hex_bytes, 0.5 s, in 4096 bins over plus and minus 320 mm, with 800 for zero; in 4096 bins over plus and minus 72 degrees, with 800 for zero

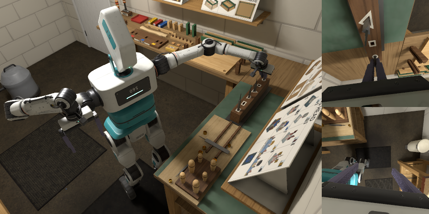R -410 836 655, 0 100 0, -81 0 -58, 128. L 568 1060 1271, 35 85 40, -75 0 66, 9. Base. Camera 1182, -7 71 70, 99 10 0

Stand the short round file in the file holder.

80080080080080080000083380284A7FA7FD800D81800800800
